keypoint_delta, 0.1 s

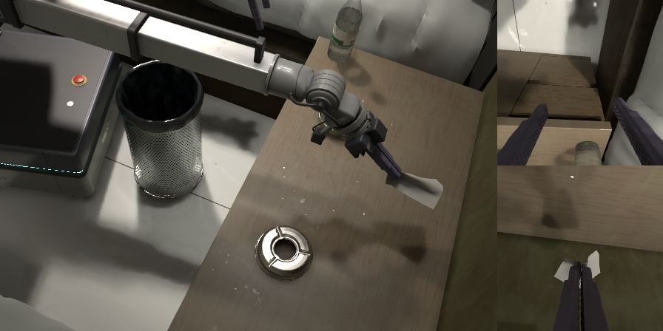R 351 806 531, 70 67 -25, 33 0 94, 2. L 101 872 1063, 31 95 -7, 22 0 98, 80. Camera 1452, 6 83 55, 100 -7 0

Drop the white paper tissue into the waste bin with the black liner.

R480508516483516503485517512 L500500500
